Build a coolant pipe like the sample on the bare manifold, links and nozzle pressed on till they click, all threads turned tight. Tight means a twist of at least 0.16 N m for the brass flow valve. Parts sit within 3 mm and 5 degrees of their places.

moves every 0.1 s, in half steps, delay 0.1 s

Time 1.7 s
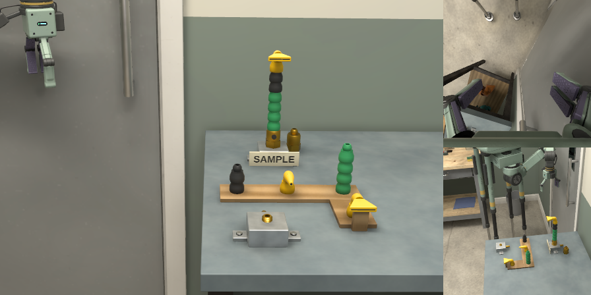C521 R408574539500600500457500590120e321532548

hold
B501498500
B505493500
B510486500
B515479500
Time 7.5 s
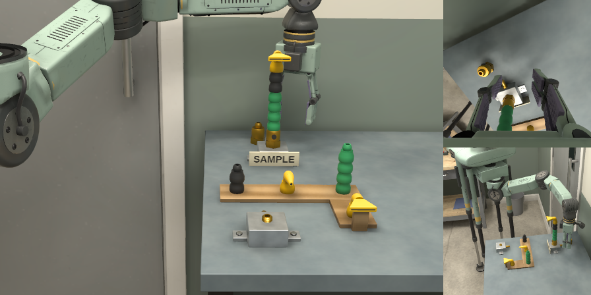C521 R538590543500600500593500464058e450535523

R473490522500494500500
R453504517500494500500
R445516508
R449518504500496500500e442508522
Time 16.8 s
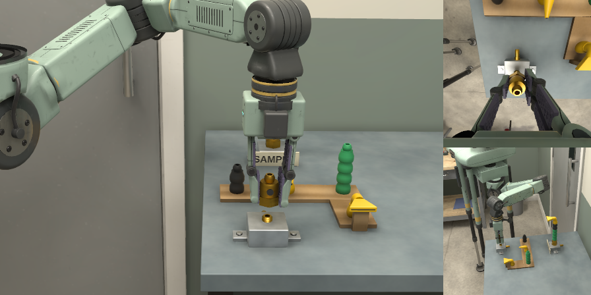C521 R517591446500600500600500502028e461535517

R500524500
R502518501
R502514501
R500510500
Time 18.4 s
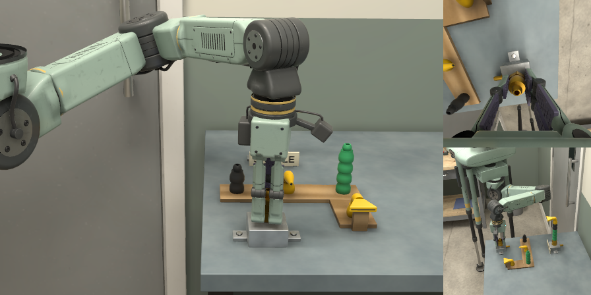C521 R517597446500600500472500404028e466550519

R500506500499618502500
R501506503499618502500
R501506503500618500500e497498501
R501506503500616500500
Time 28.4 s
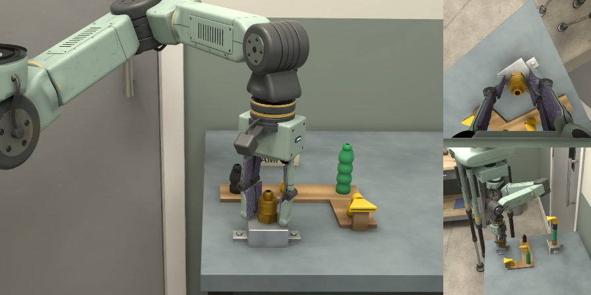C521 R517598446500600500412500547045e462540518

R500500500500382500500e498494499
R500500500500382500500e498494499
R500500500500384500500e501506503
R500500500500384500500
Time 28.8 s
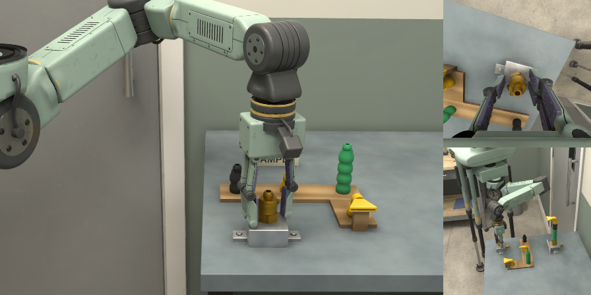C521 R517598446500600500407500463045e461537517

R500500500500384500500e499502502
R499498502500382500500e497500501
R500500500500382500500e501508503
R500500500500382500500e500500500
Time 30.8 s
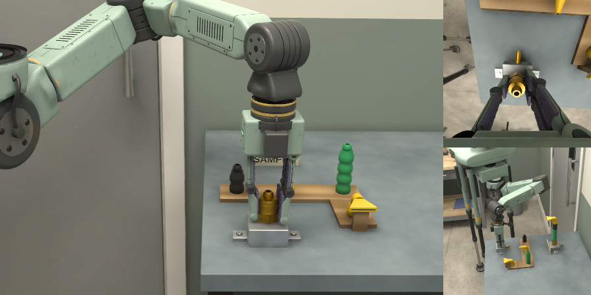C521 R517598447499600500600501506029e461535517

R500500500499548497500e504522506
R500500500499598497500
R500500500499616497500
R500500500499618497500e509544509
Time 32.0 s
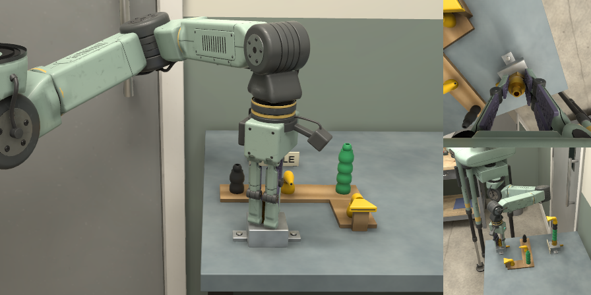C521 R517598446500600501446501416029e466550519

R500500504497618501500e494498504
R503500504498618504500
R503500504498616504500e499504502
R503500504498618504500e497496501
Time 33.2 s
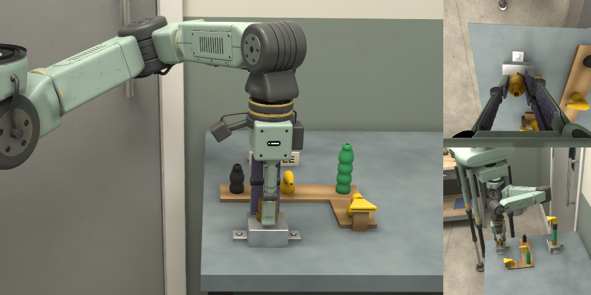C521 R516599446500600499505501600029e465552520

R504500500503568499500
R504500500503526499500
hold
hold
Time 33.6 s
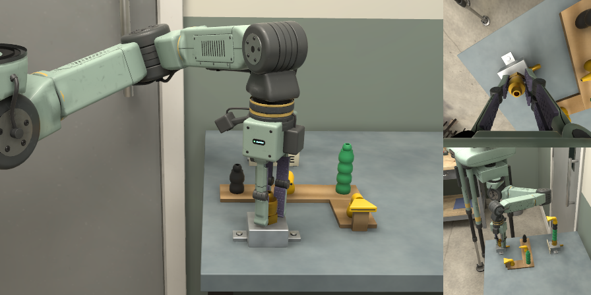C521 R517599447500600499545501589029e466555520

R504500497503498499516
hold
hold
hold
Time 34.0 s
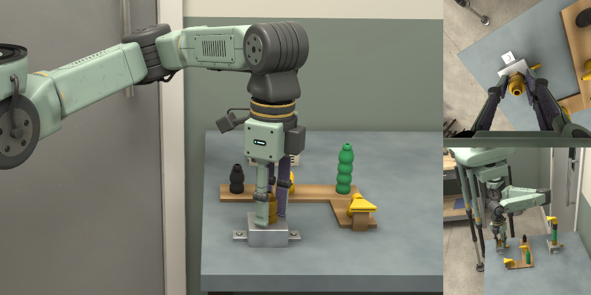C521 R517599446500600499545501589038e466555519

hold
hold
R500500500500492500500
R500500500500452500500
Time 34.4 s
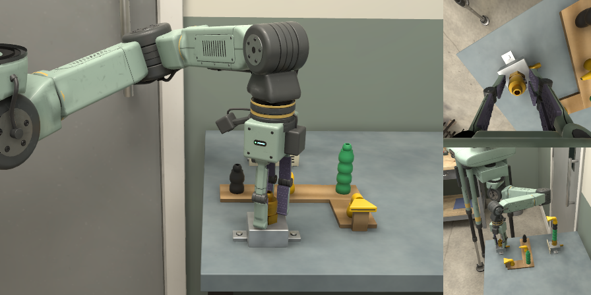C521 R517599446500600500544500590045e466555519

R500500500500408500500
R499500502500388500500
R499500502500382500500
R500500500500384500500
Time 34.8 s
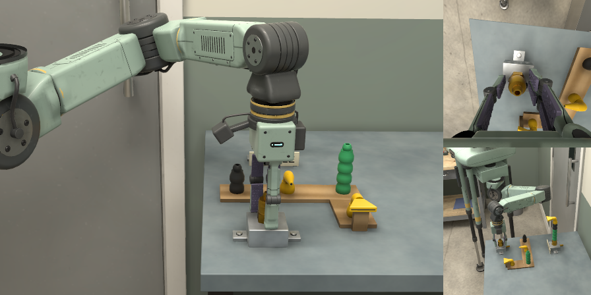C521 R517599446500600500480500598045e465550519

R500500500500382500500
R502500501500382500500
R502498501500382500500
R500498500500382500500
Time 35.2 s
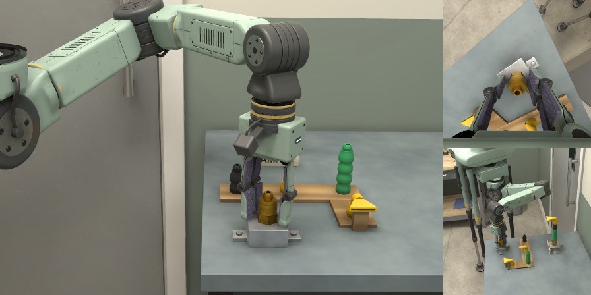C521 R517599446500600500412500547045e463543518

R500500500500382500500e490476497
R497500501500384500500e496492500
R499500502500382500500e496494500
R500500500500382500500e499502502
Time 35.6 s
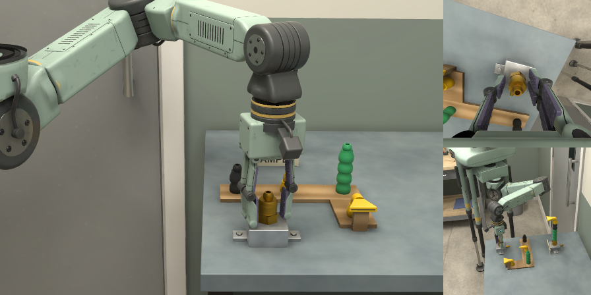C521 R517599446499600500407499463045e462537518

R500500500500382500500e496492500
R500500500500382500500e499502502
R500500500500382500500e497498501
R500500500500386500500e501506503
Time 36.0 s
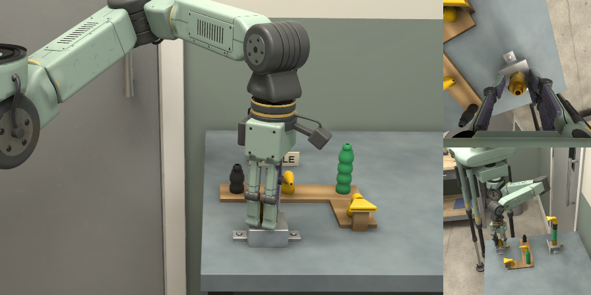C521 R517599446499600500469499405045e461537518

R499500502500382500500e500500500
R500500500500382500500e501500498
R500500500502382501500e501498498
R500498500500382500500e500502500
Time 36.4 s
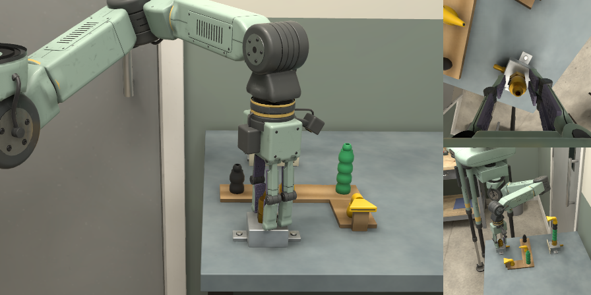C521 R517599446500600500552500415045e461537518

R500498500500380500500e499504502
R500500500500382500500
R500500500500392500460e493470492
R500500500500432500460
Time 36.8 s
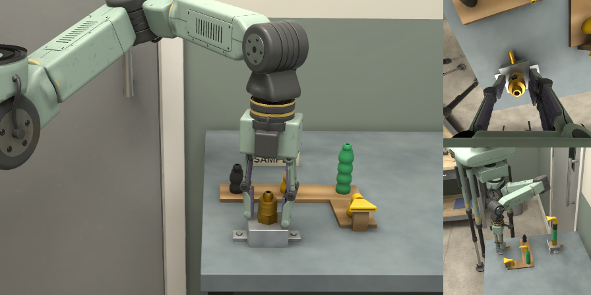C521 R517599447500600500599500485045e461536517

R500500500500474500460
R500500500500496500461
R500500500
hold
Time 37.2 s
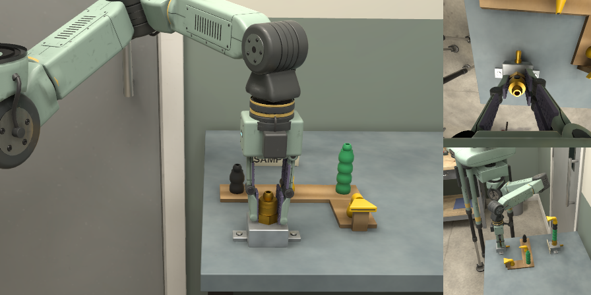C521 R517599446500600500600500506029e460533517

hold
hold
hold
hold
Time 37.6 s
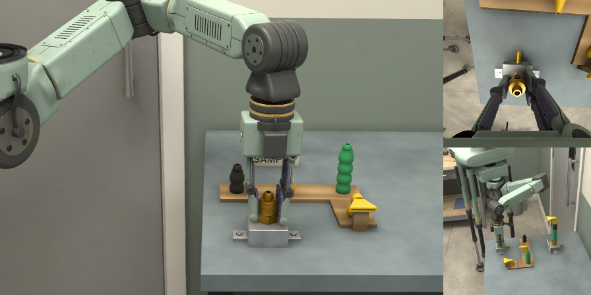C521 R517599447500600500600500506028e460533517

R500500500500548500500
R500500500500598500500
R500500500500616500500
R500500500500616500500e513546509
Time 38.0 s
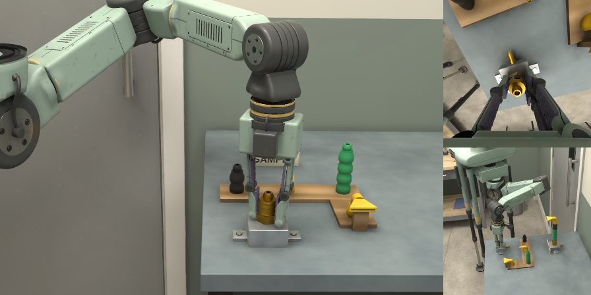C521 R517599446500600500592500461028e461536518

R499500502500616500500
R499500502500616500500
R499500502500618500500
R501500503500618500500
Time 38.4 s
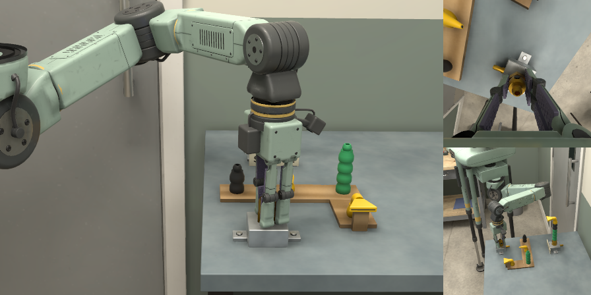C521 R517599446500600500530500405028e464545519

R501500503500618500500
R501500503500616500500
R501500503500614500500e500502500
R501500503500616500500
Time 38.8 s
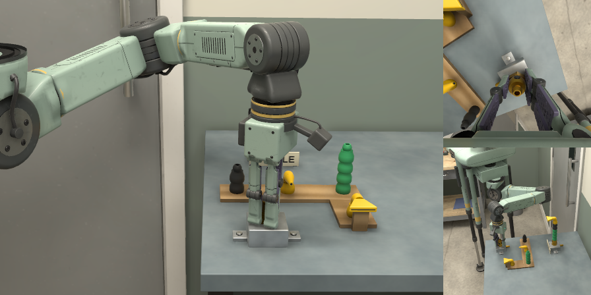C521 R517599446500600500447500415028e466552519

R501502503500618500500e502510501
R503502504500612500500e497494501
R503502504500594500500
R503502504500568500500
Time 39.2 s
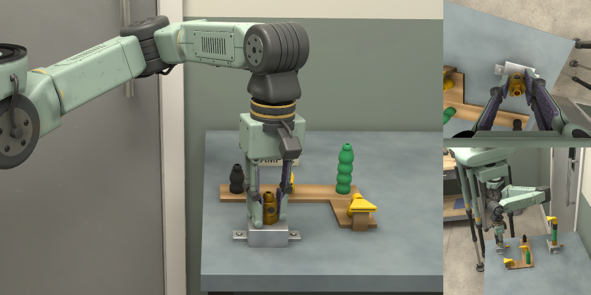C521 R517599446500600500402500483028e466551519

R503500504500536500500
hold
hold
R503502504501504498517
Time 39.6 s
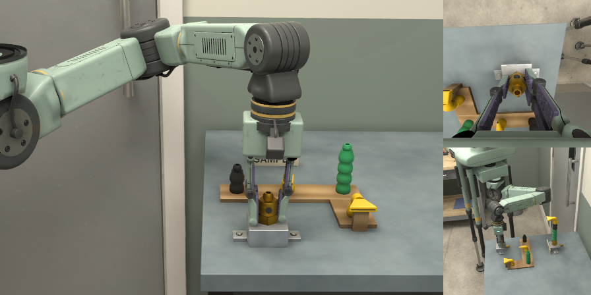C521 R517599446499600499400499503029e466552519

hold
hold
hold
hold
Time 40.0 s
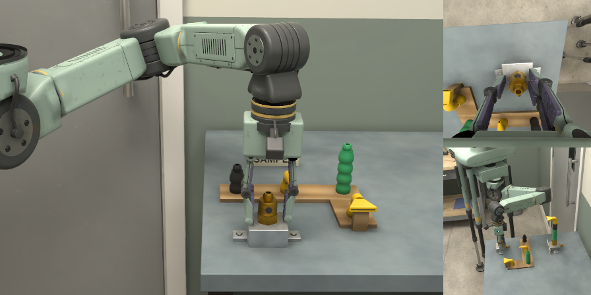C521 R517599447500600500400500505046e466553519

hold
R500496500
R500484500
R500468500e498472495
R500446500e489438490
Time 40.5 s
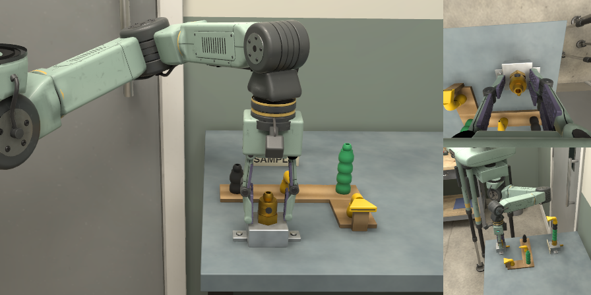C521 R517598447500600500400500505046e466552519

R500432500500498500500e486430488
R505436507500484500500
R513456515500468500503
R521472524500448500500
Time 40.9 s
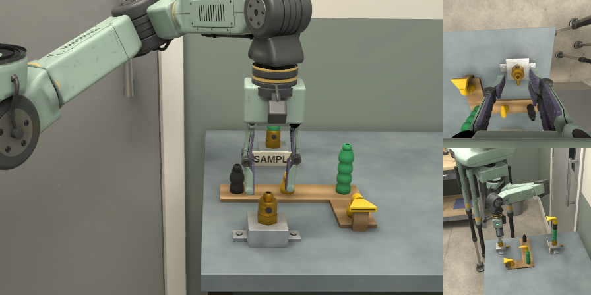C521 R518585447500600500400500500046e463540517

R526484529500434500500
R530490533500420500500
R531496536500414500500
R531500536500410500500
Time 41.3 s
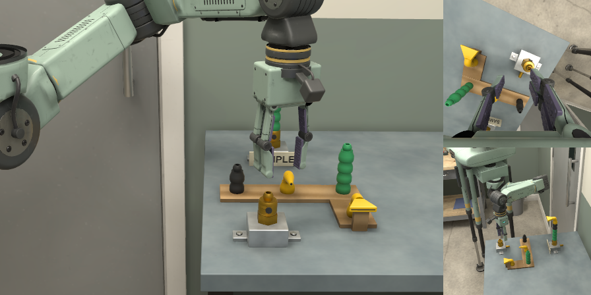C521 R523580453500600500411500455049e460534517

R534500530500410500503e504498497
R538500528500408500500e513506496
R540500522500412500500e513494488
R543500517501410498500e520502487
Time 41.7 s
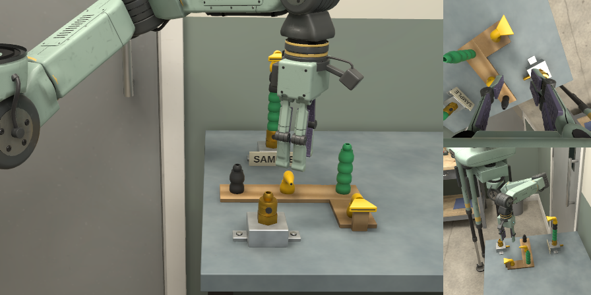C521 R530580460499600499459499409052e461532516

R544500511503410499500e528508485
R546500507500410500500
R546500503501412498504
R545502500501412498500e529502479
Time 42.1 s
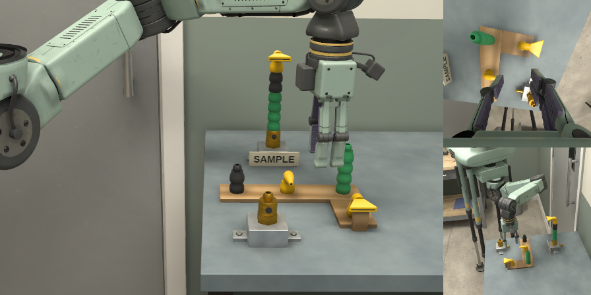C521 R540580463499600499526500403052e466531512

R546506498501410498504e535516479
R544516497500408500500
R538522496500412500500
R528528498501416498500
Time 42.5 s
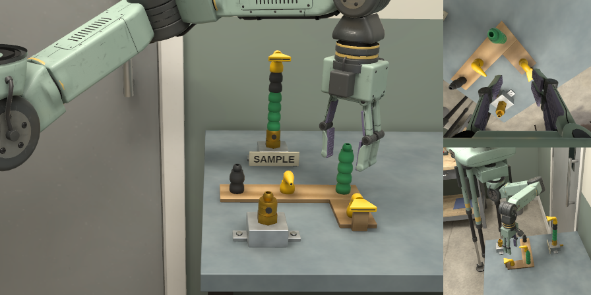C521 R550582462500600499580500440057e472532507

R518534500501424498500e516524499
R509530500500440500500e513532506
R504522500500458500500
R502510501501476498500
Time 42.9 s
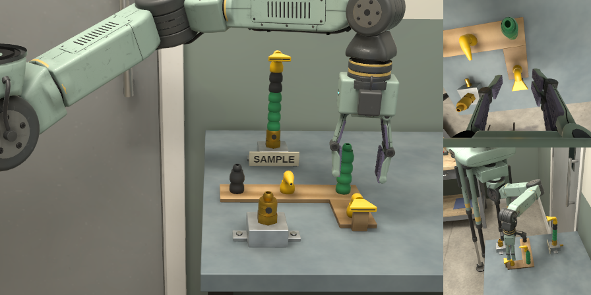C521 R554588462500600500600500491057e475536506

hold
R500500500
hold
R500502500
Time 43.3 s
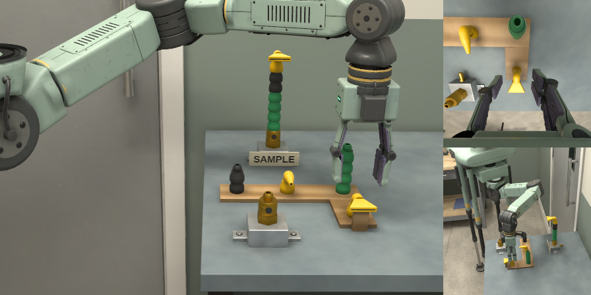C521 R554590462500600500600500502057e475536506

R498510499
R498522499
R499536497
R499546497499500502492
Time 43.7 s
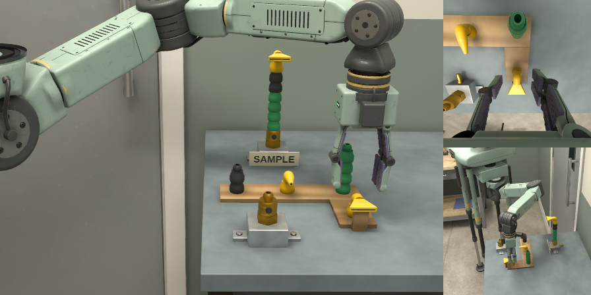C521 R554593462501600500600499502057e475537506

R500544500
R500538500500500500490
R500528500
R500518500
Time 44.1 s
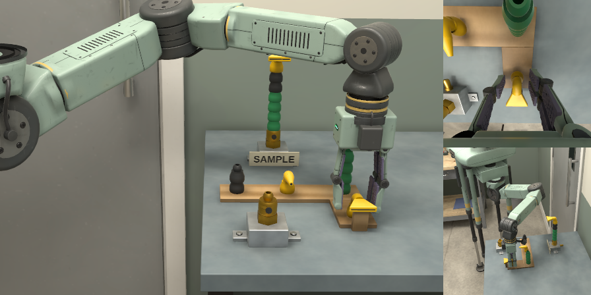C521 R554602462500600500600500502046e476541507

hold
hold
R500500500500500500460
R500500500500500500460
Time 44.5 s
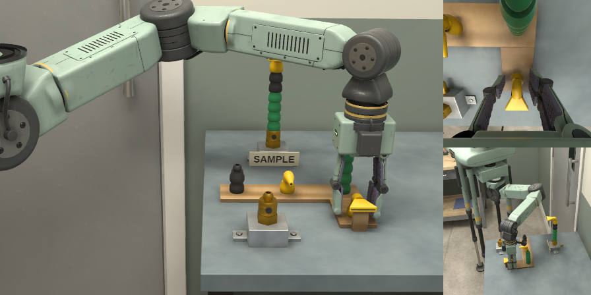C521 R554604462500600500600500502045e476542508

R500500500500500500460
R500500500500500500464
hold
hold
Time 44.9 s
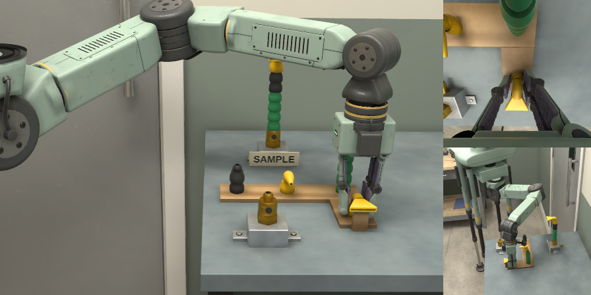C521 R554604462500600500600500502025e476542508

hold
hold
hold
hold
R500484500
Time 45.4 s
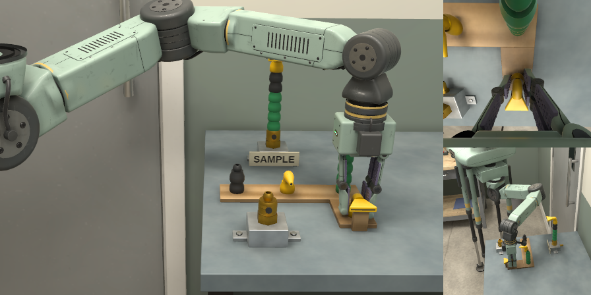C521 R554604462500600500600500502024e476542508

R497466501
R486450506
R469442513
R443444525
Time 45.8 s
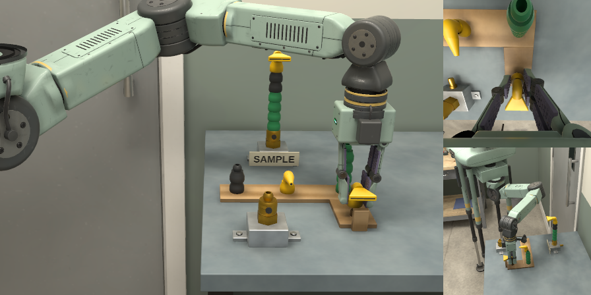C521 R553597462500600500600500502024e475538508

R419454536
R407468543
R402478545e414506555
R399486546e418530557
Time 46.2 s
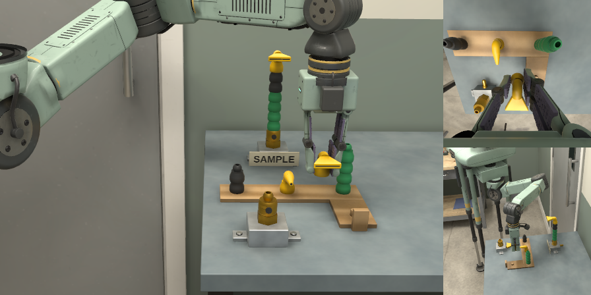C521 R538587469501600500600499502024e460532516

R403492546e416524547
R410494542e412510537
R417496537
R434500529
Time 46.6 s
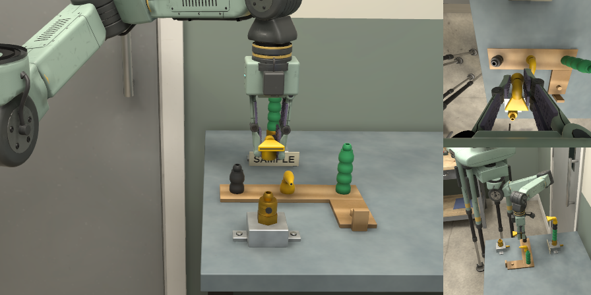C521 R517585479501600500600499502024e441536527

R453502521
R477500511
R491500504
hold
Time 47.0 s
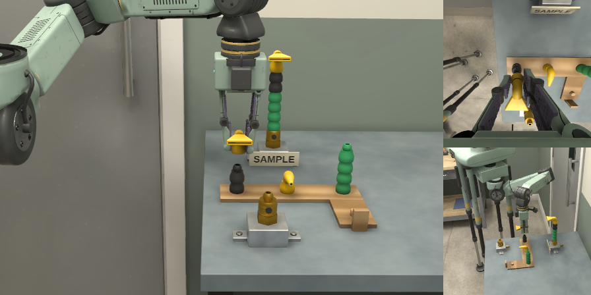C521 R506585484500600500600500502024e430537530

hold
R502512501
R502522501
R502532501500498500500
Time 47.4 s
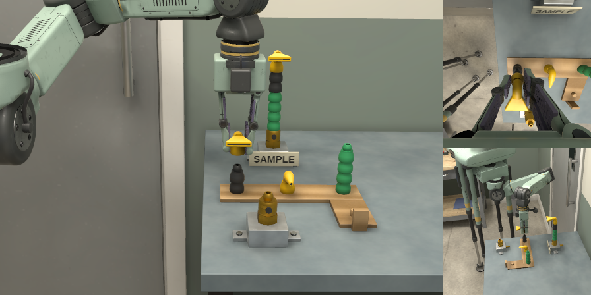C521 R506586484500600500600500502024e430537530

R500532500
R500526500
R500518500
R500516500
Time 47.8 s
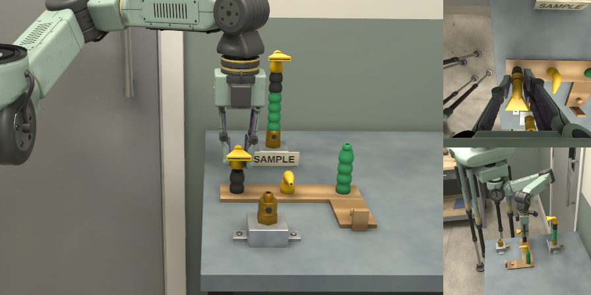C521 R506592484500600500600500503024e430539531

R500520500
R502524501
R502524501
R502520501
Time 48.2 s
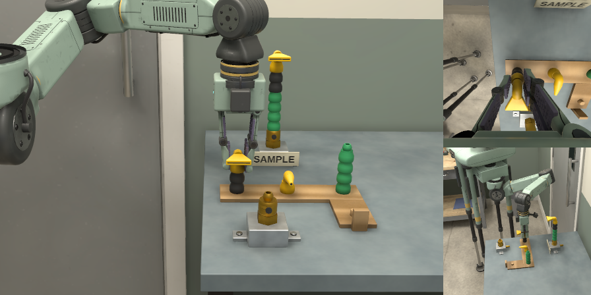C521 R506594484500600500600500503025e430540531

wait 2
R502506501
R502494501
R500480500
R500464500
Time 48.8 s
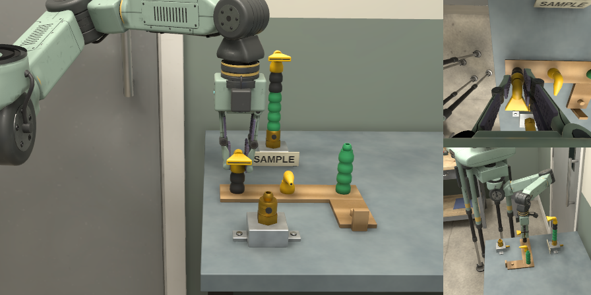C521 R507594484500600500600500503024e430540531

R506446501e508482493
R518432500
R540422500
R563420500
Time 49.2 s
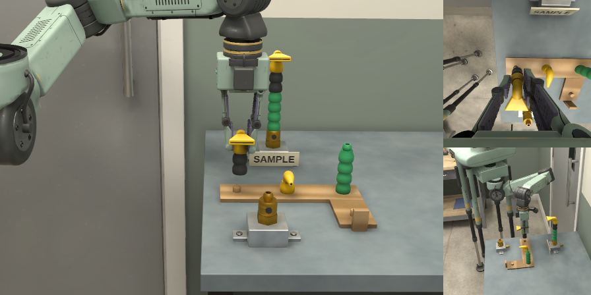C521 R508583484500600500600500503024e431536529

R583436499
R597454502
R608468503
R609478501
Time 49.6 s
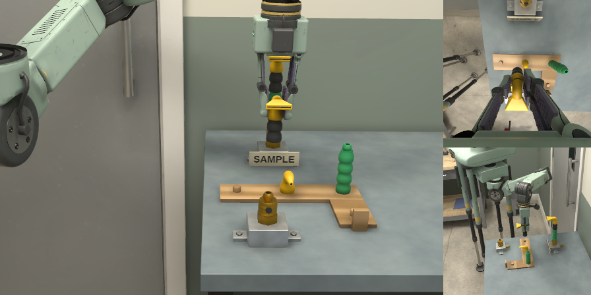C521 R525568484499600499600501503024e446529522

R602488502
R593494502
R572498503
R553500502
